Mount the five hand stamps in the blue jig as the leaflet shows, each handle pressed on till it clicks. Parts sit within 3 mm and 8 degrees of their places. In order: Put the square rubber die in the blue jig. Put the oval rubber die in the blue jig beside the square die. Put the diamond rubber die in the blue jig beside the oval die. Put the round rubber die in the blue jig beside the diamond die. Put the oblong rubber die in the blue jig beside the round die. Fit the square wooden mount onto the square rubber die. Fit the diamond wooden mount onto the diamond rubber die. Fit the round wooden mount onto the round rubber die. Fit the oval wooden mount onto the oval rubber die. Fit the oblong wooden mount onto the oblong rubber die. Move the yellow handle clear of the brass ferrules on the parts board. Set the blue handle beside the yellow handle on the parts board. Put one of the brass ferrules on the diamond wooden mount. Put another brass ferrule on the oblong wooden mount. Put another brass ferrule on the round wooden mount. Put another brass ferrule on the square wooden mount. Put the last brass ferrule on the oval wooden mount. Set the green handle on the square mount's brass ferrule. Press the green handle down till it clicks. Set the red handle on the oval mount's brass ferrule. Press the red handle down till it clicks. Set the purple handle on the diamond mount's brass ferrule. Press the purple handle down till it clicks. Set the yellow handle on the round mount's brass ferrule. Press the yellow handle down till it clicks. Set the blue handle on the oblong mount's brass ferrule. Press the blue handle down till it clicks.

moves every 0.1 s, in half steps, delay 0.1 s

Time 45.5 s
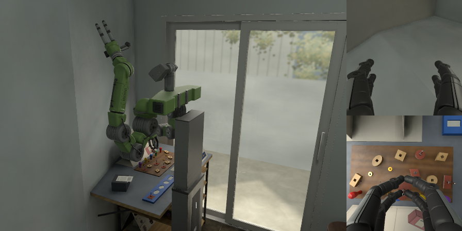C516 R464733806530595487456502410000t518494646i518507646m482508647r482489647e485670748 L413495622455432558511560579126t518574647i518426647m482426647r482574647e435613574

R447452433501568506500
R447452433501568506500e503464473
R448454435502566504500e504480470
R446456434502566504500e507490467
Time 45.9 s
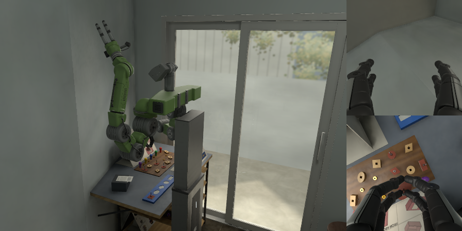C516 R452723792517596478419501442000t518494646i518507646m482508647r482489647e486660742 L413495622455432558511560579126t518574647i518426647m482426647r482574647e435613574

R444456435502568504500e508494464
R444460435504568503500e508500464
R445462432503566501500e508502464
R445466432501566502500e506506465
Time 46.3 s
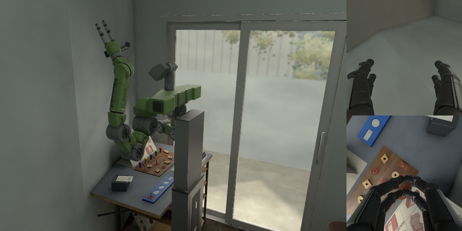C516 R440714778504597478401501487000t518494646i518507646m482508647r482489647e487659734 L413495622455432558511560579126t518574647i518426647m482426647r482574647e435613574

R444468431501568502500e507512467
R444474428498568501500e505516468
R444478428498566501500
R446486427496566502500
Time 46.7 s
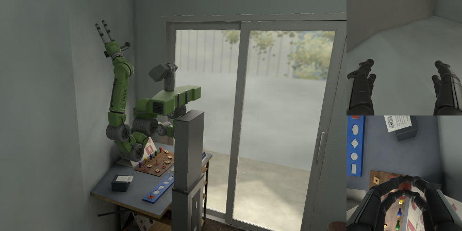C516 R427708764493598480406500535000t518494646i518507646m482508647r482489647e489662727 L413495621455432558511560579126t518574647i518426647m482426647r482574647e435613574

R449494423496566502500
R450506418496566505500
R454516411495564507500
R456532403492564511500
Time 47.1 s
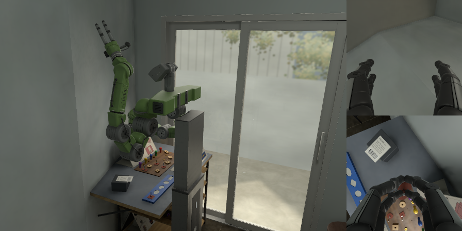C516 R415707747484597485434500575000t518494646i518507646m482508647r482489647e490665720 L413495621455432558511560579126t518574647i518426647m482426647r482574647e435613574

R459546397493564515500
R462556393493564517500
R464556397494560519500
R470550412497550515500
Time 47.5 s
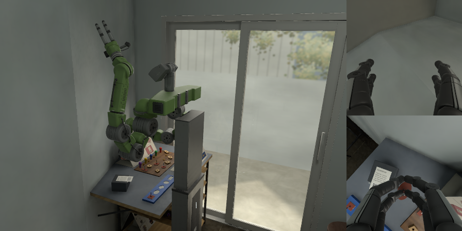C516 R405716726470595492475500597000t518494646i518507646m482508647r482489647e498671712 L413495621455432558511560579126t518574647i518426647m482426647r482574647e435613574

R478540435500536512500
R488522466499520507500
hold
hold
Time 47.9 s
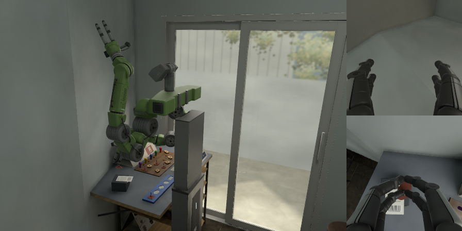C516 R400724712461592501503500600000t518494646i518507646m482508647r482489647e501674709 L413495621455432558511560579126t518574647i518426647m482426647r482574647e435613574

hold
hold
hold
hold
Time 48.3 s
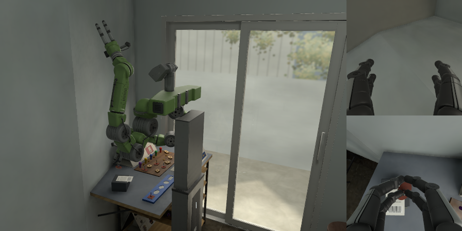C516 R400724712461592501503500600000t518494646i518507646m482508647r482489647e501674709 L413495621455432558511560579126t518574647i518426647m482426647r482574647e435613574

hold
R502498504
hold
hold
R503500501
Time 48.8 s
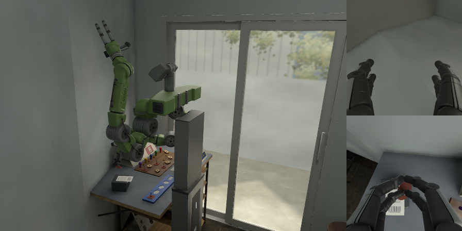C516 R400724712461592501503500600000t518494646i518507646m482508647r482489647e501674709 L413495621455432558511560579126t518574647i518426647m482426647r482574647e435613574

B496500501
B485502504
B470503507
B458504510
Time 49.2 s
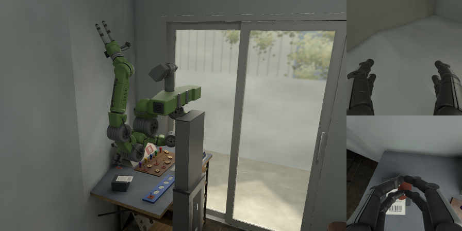C516 R401725710461592500502501600000t518494646i518507646m482508647r482489647e503674708 L414495620454432558511560579126t518574647i518426647m482426647r482574647e438613572

B453505511
B456505510
B467503508
B483501504
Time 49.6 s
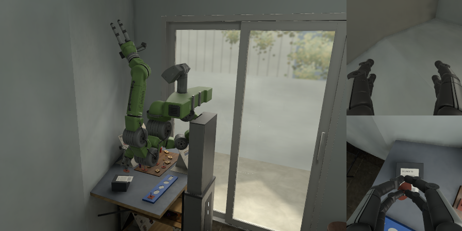C516 R419723695460592500499500600000t518494646i518507646m482508647r482489647e517674698 L438494603453431555507559580126t518574647i518426647m482426647r482574647e457613560

B495500501
hold
B499499500
B497499500
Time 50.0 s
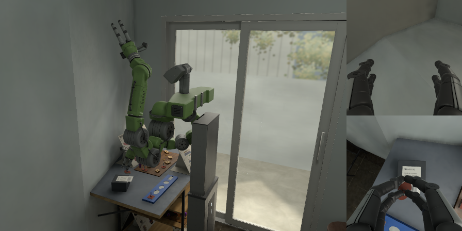C516 R418725695461592499499501600000t518494646i518507646m482508647r482489647e520674696 L434495606452432556508560579126t518574647i518426647m482426647r482574647e459613559

B494499500
B492499499
B491498499
B491498499
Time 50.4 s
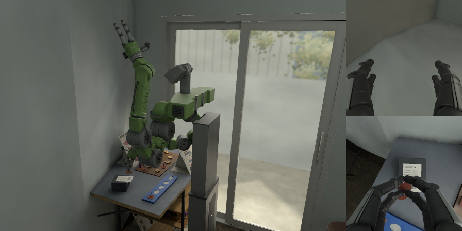C516 R423723693460592500499500600000t518494646i518507646m482508647r482489647e523674695 L441494603453432555508560580126t518574647i518426647m482426647r482574647e464613557

B491497499
B490497499
B490497499
B490498499
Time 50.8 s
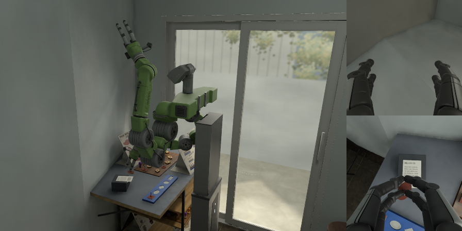C516 R426724694461592499499500600000t518494646i518507646m482508647r482489647e527674695 L442495604452432556508560580126t518574647i518426647m482426647r482574647e466613557

B490498499
B490498500
B490498500
B491498499
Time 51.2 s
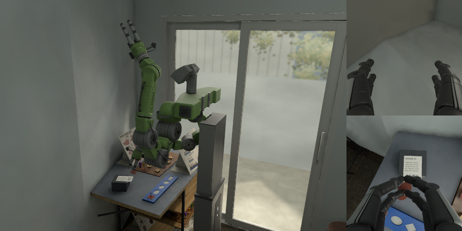C516 R431724693461592500499500600000t518494646i518507646m482508647r482489647e531674694 L448495602453432556508560580126t518574647i518426647m482426647r482574647e471613556

B492498499
B493498499
B494498499
B495499500
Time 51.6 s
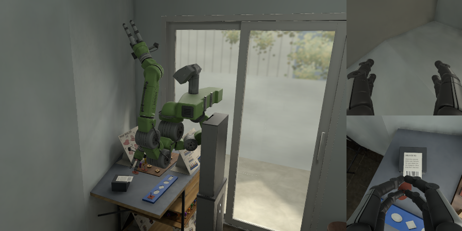C516 R434724693461592500500500600000t518494646i518507646m482508647r482489647e535674693 L451495602453432556509560580126t518574647i518426647m482426647r482574647e474613556

B496499500
hold
B498499500
B494499500
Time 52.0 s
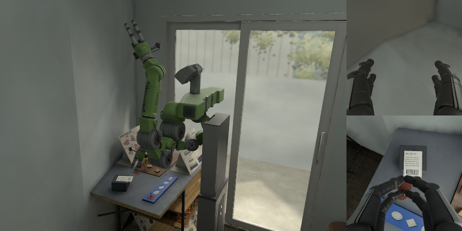C516 R436724692461592500500500600000t518494646i518507646m482508647r482489647e537674693 L452495602453432556508560580126t518574647i518426647m482426647r482574647e475613556

B489498499
B490498499
hold
hold
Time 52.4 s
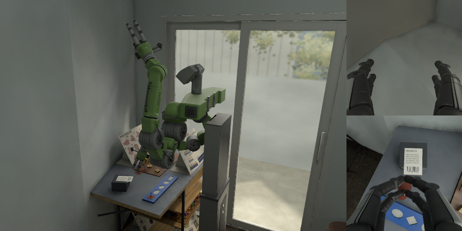C516 R439724692461592500500500600000t518494646i518507646m482508647r482489647e540674692 L456495601453432556509560580126t518574647i518426647m482426647r482574647e479613555

hold
hold
hold
hold
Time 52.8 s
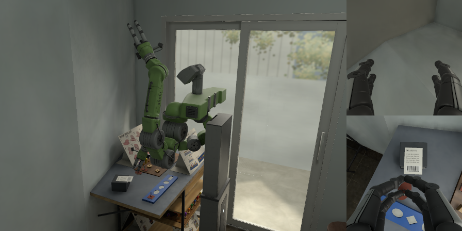C516 R439724692461592500500500600000t518494646i518507646m482508647r482489647e540674692 L455495601453432556509560580126t518574647i518426647m482426647r482574647e479613555

hold
hold
hold
hold
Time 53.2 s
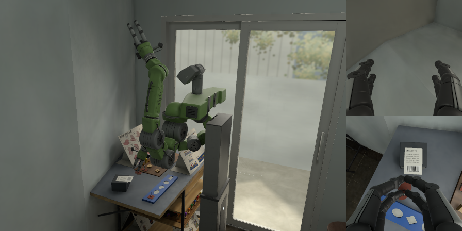C516 R439724692461592500500500600000t518494646i518507646m482508647r482489647e540674692 L456495601453432556509560580126t518574647i518426647m482426647r482574647e479613555

hold
R510510497500484500500
R525518492500466500500
R539528489500452500500
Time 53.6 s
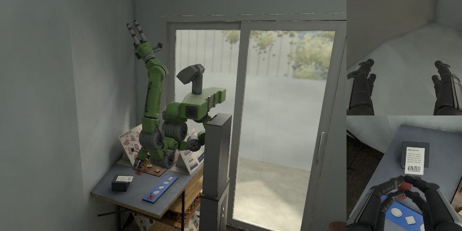C516 R440725691461592497492500600000t518494646i518507646m482508647r482489647e541675692 L455495601453432556509560580126t518574647i518426647m482426647r482574647e479613555

R545534486500442500500
R548538484500436500500
R548538484500434500500
R546540485500434500500
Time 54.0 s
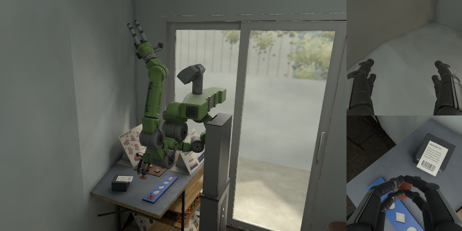C516 R450733687466592481451500587000t518494646i518507646m482508647r482489647e547677692 L456495601453432556509560580126t518574647i518426647m482426647r482574647e479613555

R546540484500434500500
R548538484500434500500
R549538486500434500500
R549538486499434498500
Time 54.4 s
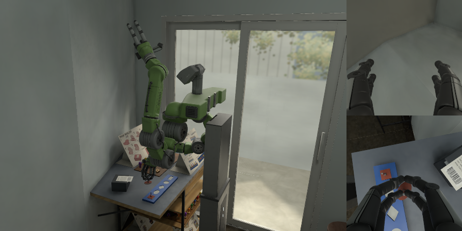C516 R460741683478592467416499554000t518494646i518507646m482508647r482489647e549679692 L455495601453432556509560580126t518574647i518426647m482426647r482574647e479613555

R550538488499436498500
R550538488500436500500
R548536489500438500500
R540530491500448500500
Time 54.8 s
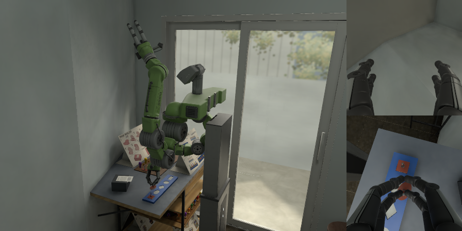C516 R470749680496592461400500509000t518494646i518507646m482508647r482489647e548681692 L456495601453432556509560580126t518574647i518426647m482426647r482574647e479613555

R529520494500462500500
R517512498499480498500
hold
R503500501500498500500
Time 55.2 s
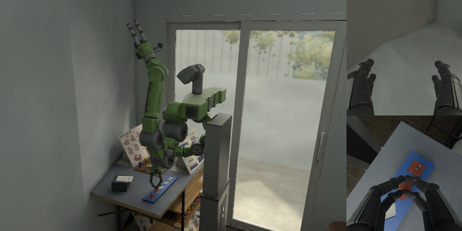C516 R476753679506592461401500486000t518494646i518507646m482508647r482489647e547683692 L455495601453432556509560580126t518574647i518426647m482426647r482574647e479613555

hold
hold
hold
hold
R504500503500504500500
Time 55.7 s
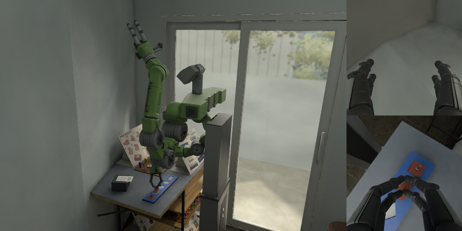C516 R476753679506592461401500485000t518494646i518507646m482508647r482489647e547683692 L455495601453432556509560580126t518574647i518426647m482426647r482574647e479613555

R505502502500506500500
R505506502
R503510501
R502510499
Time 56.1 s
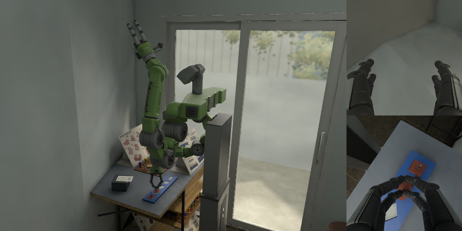C516 R476754679505592461401500488000t518494646i518507646m482508647r482489647e548683692 L456495601453432556509560580126t518574647i518426647m482426647r482574647e479613555

R503510501
hold
R501502502
hold
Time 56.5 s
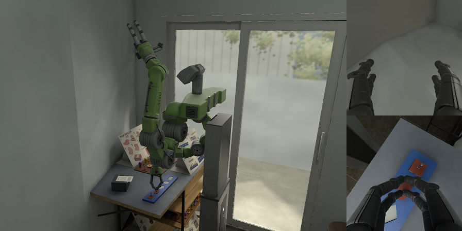C516 R476756679505592461401500488000t518494646i518507646m482508647r482490647e548683692 L455495601453432556509560580126t518574647i518426647m482426647r482574647e479613555

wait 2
Rt500498499i500500499m500498498r500503498
Rt500492500i500507500m500505499r500496499
Rt500488501i500511501m500511500r500492500
Rt500490501i500511501m500511500r500491500
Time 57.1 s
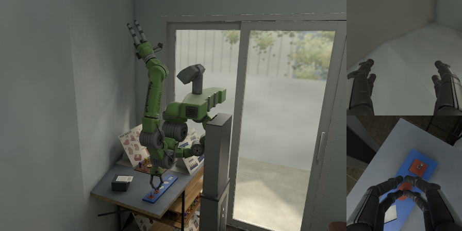C516 R476756679505592461401500488005t518489646i518510645m482510646r482488646e548683692 L455495601453432556509560580126t518574647i518426647m482426647r482574647e479613555

Ri500507501r500494500
Rm500503500
hold
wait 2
R503474501
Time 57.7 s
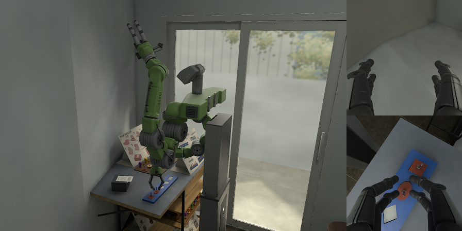C516 R476756679505592461401500488021t518481647i518519647m482519647r482481646e548683692 L456495601453432556509560580126t518574647i518426647m482426647r482574647e479613555

R502450508500496500500
R501448538500480500500
R501462569500462500500
R500478597500448500500
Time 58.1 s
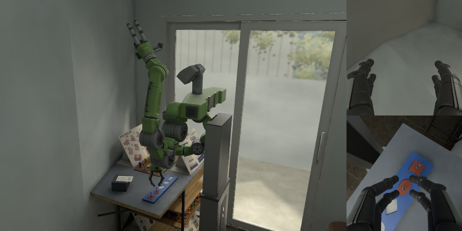C516 R476748682507592461402500482022t518481647i518519647m482519647r482481646e547681692 L456495601453432556509560580126t518574647i518426647m482426647r482574647e479613555

R500492610501440497500
R499498617501436497500
R500500619502434499500
R499498622503434501500
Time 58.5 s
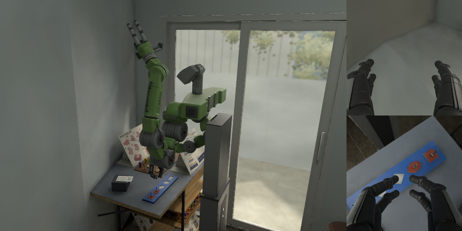C516 R476746703522592467417500444022t518481647i518519647m482519647r482481646e534679697 L455495601453432556509560580126t518574647i518426647m482426647r482574647e479613555

R501498621503434501500
R501498621502434499500e448492540
R500498619504434498500e455490539
R499498622504432500500
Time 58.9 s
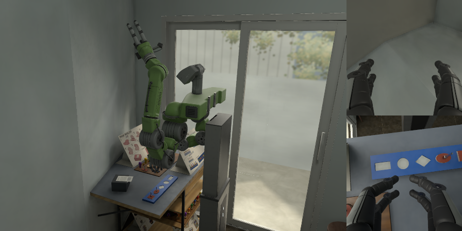C516 R476746729534592480452499412022t518481647i518519647m482519647r482481646e522679706 L455495601453432556509560580126t518574647i518426647m482426647r482574647e479613555

R496498621503434501500
R495496622503434501500
R496496621503434501500
R496496621503432501500
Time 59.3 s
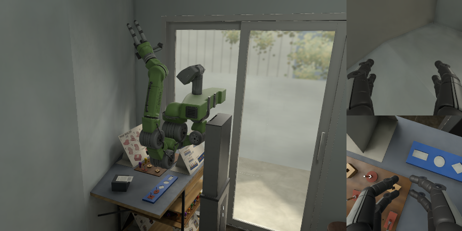C516 R475745755540592498498499400022t518481647i518519647m482519647r482481646e515681714 L455495601453432556509560580126t518574647i518426647m482426647r482574647e479613555

R495498622504432503500
R495502622504434503500
R495504617503438501500
R496512598503450501500
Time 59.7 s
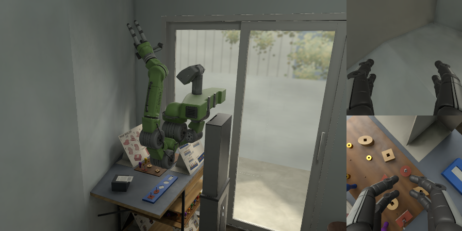C516 R474745781536592516544499410022t518481647i518519647m482519647r482481646e511684722 L455495602453432556509560580126t518574647i518426647m482426647r482574647e479613555

R497518573504466503500
R499514538504482503500
R500504513
hold
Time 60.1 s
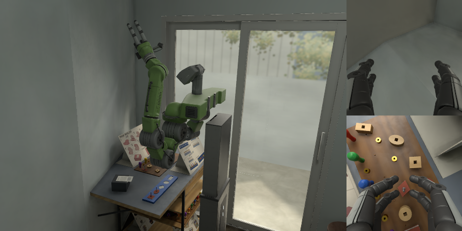C516 R472748797530592525565499424022t518481647i518519647m482519647r482481646e509682729 L455495602453432556509560580126t518574647i518426647m482426647r482574647e479613555

hold
hold
hold
hold
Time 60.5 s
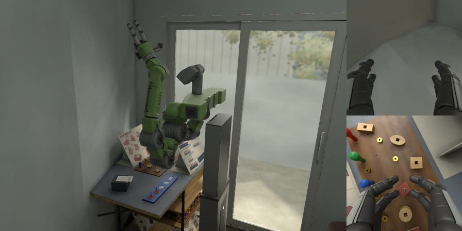C516 R472748797529592526566500425022t518481647i518519647m482519647r482481646e510683728 L456495601453432556509560580126t518574647i518426647m482426647r482574647e479613555

R500502500
hold
hold
hold
R503514496
